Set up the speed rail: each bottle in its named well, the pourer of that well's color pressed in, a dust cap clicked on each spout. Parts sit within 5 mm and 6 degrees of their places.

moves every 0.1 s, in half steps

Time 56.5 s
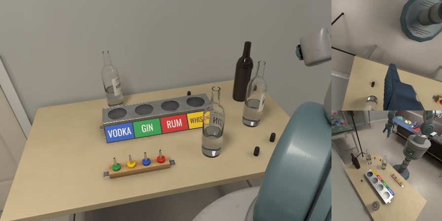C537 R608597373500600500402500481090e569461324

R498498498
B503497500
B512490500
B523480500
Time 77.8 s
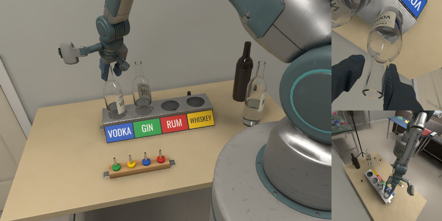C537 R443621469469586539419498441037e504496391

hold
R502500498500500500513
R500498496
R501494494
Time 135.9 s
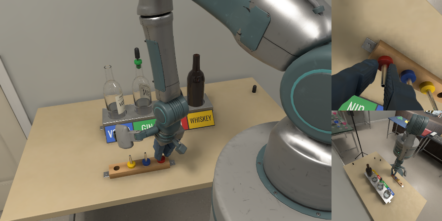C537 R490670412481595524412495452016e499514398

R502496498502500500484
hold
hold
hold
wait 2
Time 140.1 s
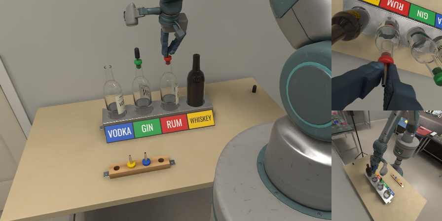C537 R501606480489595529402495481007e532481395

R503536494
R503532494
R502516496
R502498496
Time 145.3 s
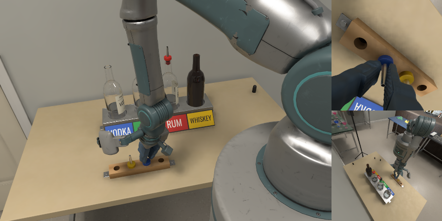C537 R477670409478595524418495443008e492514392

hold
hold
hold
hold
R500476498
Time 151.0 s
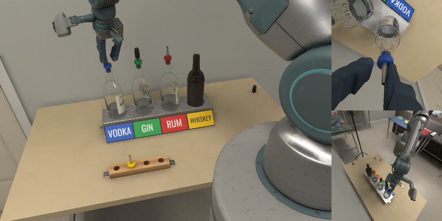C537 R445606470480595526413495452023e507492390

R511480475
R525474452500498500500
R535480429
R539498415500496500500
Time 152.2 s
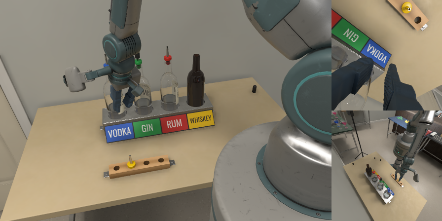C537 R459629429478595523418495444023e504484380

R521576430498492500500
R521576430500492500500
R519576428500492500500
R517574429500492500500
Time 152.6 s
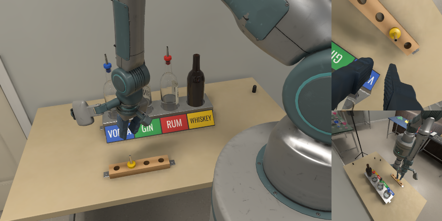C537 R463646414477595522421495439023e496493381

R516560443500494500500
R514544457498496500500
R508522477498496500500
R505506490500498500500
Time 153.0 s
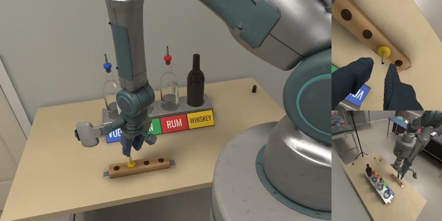C537 R465657405477595520424495436023e491501382

R502498498
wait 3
R502496500
hold
hold
R502498500
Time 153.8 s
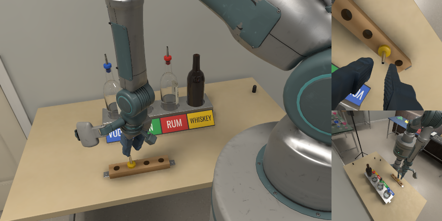C537 R465656405477595520424495436023e491501382

hold
hold
R498516502
R495536506500502500500
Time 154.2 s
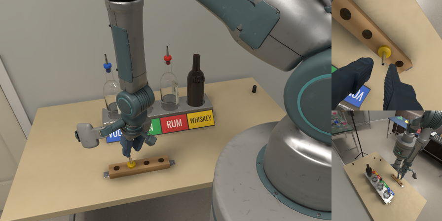C537 R464659405477595520423495436023e490502382

R495546508
R498546504
R502538500
R504528498500500500492
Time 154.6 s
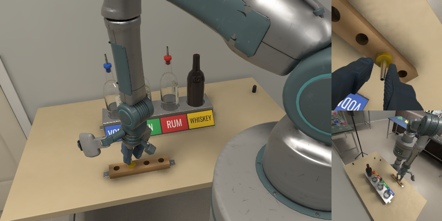C537 R464669407477595520423495436023e487512385

R504514500
R506504501
hold
hold
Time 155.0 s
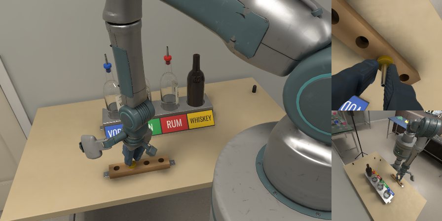C537 R464670407477595520423495436015e487514386

hold
R502498500500500502485
hold
hold
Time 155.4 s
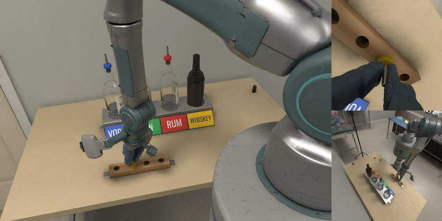C537 R464670407477595520423495436007e487514386

hold
hold
hold
R500476498
R502454498
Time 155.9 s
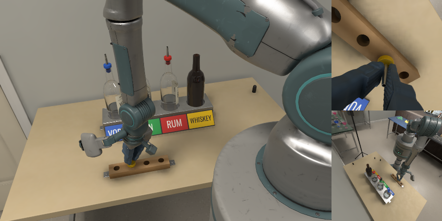C537 R464667407477595520423495436007e487513386

R504440500
R506440505500502500500
R515436516500506498500
R525432529500510500500
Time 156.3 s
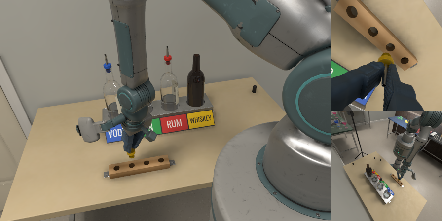C537 R466654409478595521421495439007e492501383

R540428544500514500500
R550426559500516500500
R556424564500518500500
R556424566500520498500
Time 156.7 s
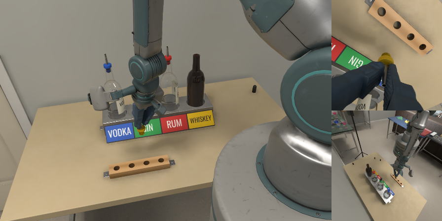C537 R477639422480595523414494449007e505488385

R556424564502518498500
R554424564502518500500
R556424564500518500500
R558426566500518500500
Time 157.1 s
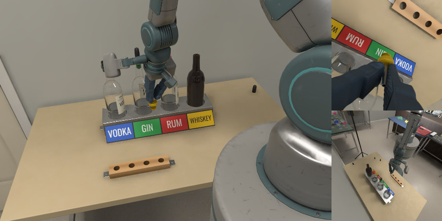C537 R488623436483595526408495461007e519477384

R560426566500518500500
R560426566500516498500
R558428568500516498500
R560432568502518500500
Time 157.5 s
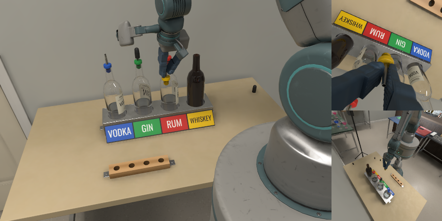C537 R500608450487595527404495473007e531470381

R561436570502518500500
R563442573500516498500
R567452577500516498500
R568462581502518498500
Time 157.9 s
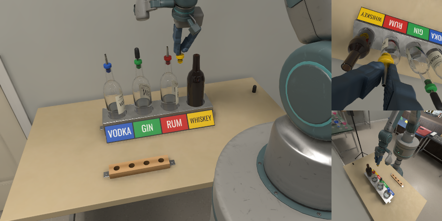C537 R512598464490595528402495483007e539468382

R570476583502518500500
R568486581502516500500
R560498568502514500500
R547504553502510498500
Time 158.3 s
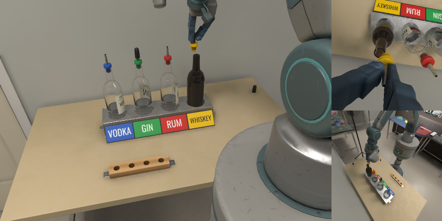C537 R527595483493595530400494496007e545472390

R525504527
R507500507
hold
hold
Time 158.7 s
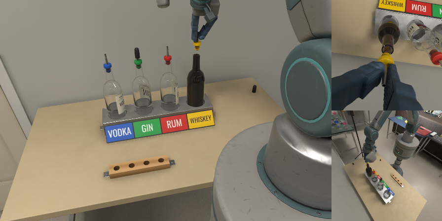C537 R529595485495595531400495497007e546474392

hold
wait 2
R498498496
hold
hold
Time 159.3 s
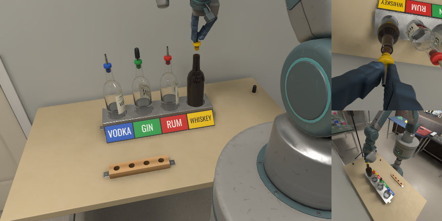C537 R529596485495595531400495497007e546474392

hold
R500512500
R500528500
R500532500
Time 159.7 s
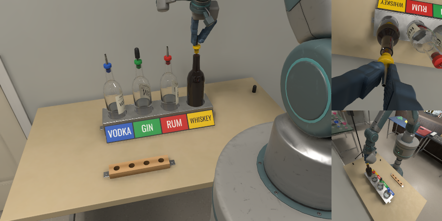C537 R529599485495595530400495497007e546476394

R500526498500500500500
R500524496
R500526496
R500526498
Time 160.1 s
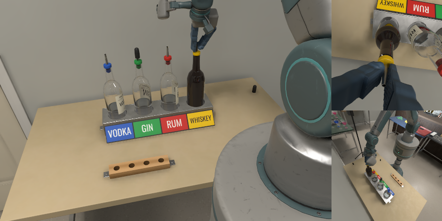C537 R529606485495595530400495497007e545479396

R500524496
R503528492
R501536494
R501536494
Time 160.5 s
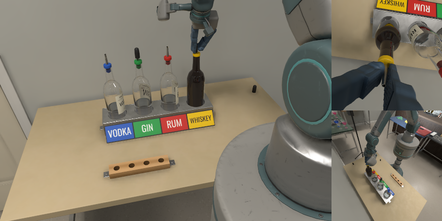C537 R529606485494595531400495497006e545480397

R501532494
R500516496
R500498496
R500496496
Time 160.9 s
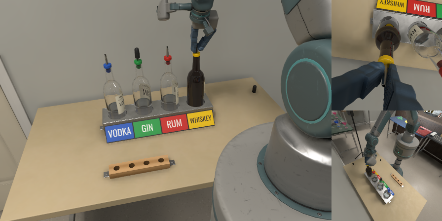C537 R529606486494595531400495497006e545480397

R503494494
hold
hold
hold
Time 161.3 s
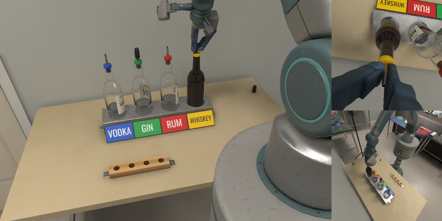C537 R529606485494595531400495497006e545479397

R500494498498500500510
R500494498498500500509
hold
hold
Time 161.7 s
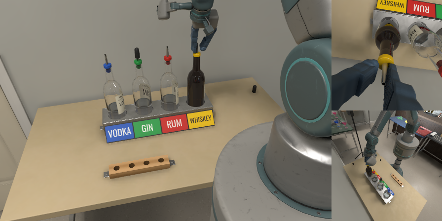C537 R529606485494595530400495497015e545479397

R500498496500500500508
R498496498
R497492494
R497480472
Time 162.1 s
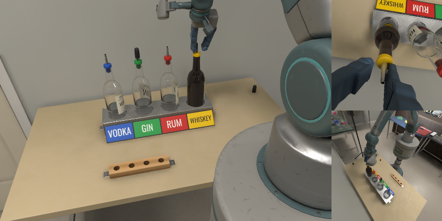C537 R529605484494595530400495497023e545479396

R505472450500500500510
R534476459502504500500
R564490484502508500500
R582510520502512500500
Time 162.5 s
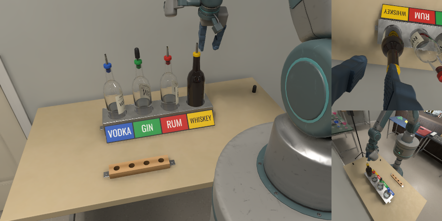C537 R537601478495595532400495501033e548473391

R588526545502514498500
R589538555504514498500
R585540553504512498500
R584544549504512498500
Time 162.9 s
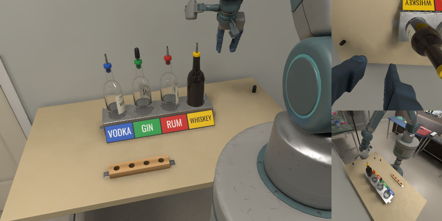C537 R556610490499594534401495510033e556480399

R582548548506512499500
R578556548506510497500
R574562548506510497500
R570566545506508499500
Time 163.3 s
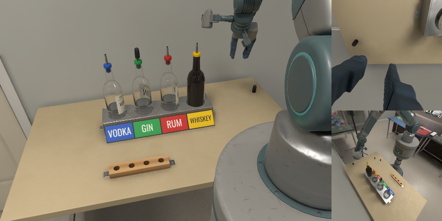C537 R573623501503593537402496518033e564493409

R568570543506508499500
R564574539506506497500
R561578536506506497500
R559580536504506496500
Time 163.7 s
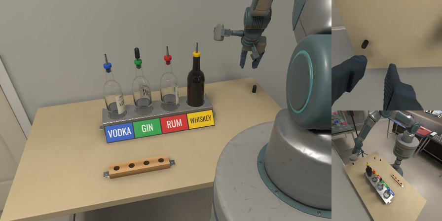C537 R587640509506592539403496522033e572510417

R557582536504506496500
R555582536506504497500
R553578533506504497500
R545566529506504499500
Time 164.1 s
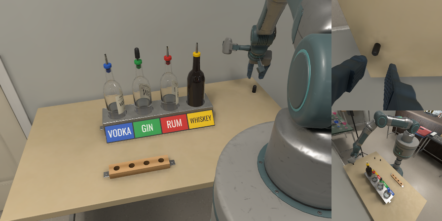C537 R599658517509591541403498526033e578531422

R534548521
R517524510
R504504502502500498500
hold
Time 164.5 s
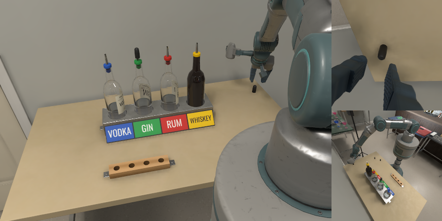C537 R603663520509590543403497526033e581540422

hold
hold
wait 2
R496496496
hold
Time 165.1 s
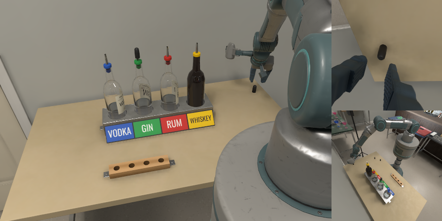C537 R602663519509590543403498526033e581540422

hold
hold
R503516506
R507538515500502500500
R507552515
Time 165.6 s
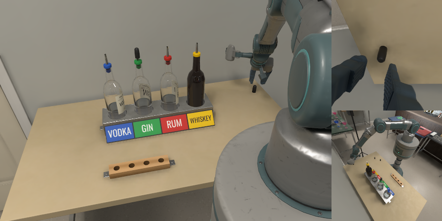C537 R603665520509590542404498526033e581547423

R505550509
R502542502
R500532498502500498491
R500516496
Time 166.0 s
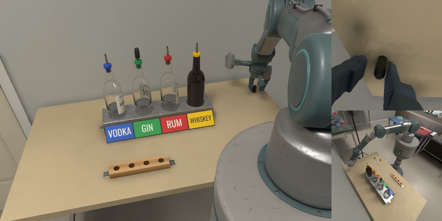C537 R604676523510590542404498527033e581559422

R502502496
R502496496
hold
hold
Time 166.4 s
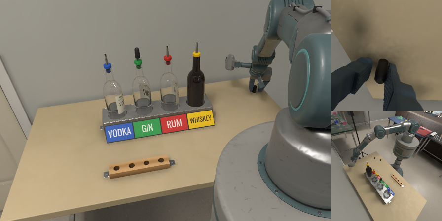C537 R605678523510590543404498527024e581560422

R498496496500500500487
hold
hold
hold
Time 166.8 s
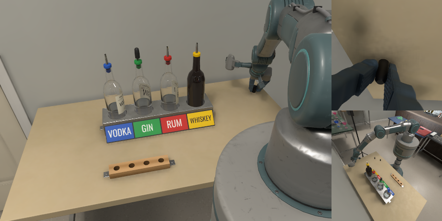C537 R605678522510590543404498527016e581560422

R498496498500500500494
hold
hold
R498474496
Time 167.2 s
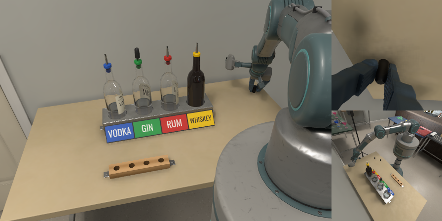C537 R605678522510590542404498527016e581560422

R495452493
R480432482500498500500
R463426470500496500500
R451416463500494500500
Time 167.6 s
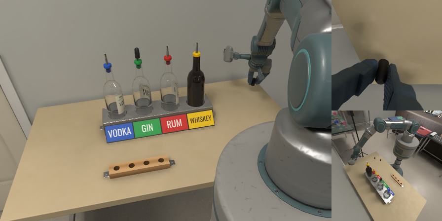C537 R601666520510589544403498526016e580543423

R446412456498494500500
R444410456498494502500
R444412456498492502500
R444412456498492500500
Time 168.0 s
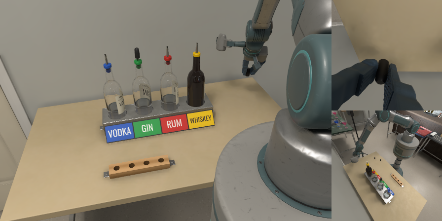C537 R588645510507590544402498520016e574518419

R444412456498492500500
R442412456498492500500
R444412456498492502500
R442410456498492502500
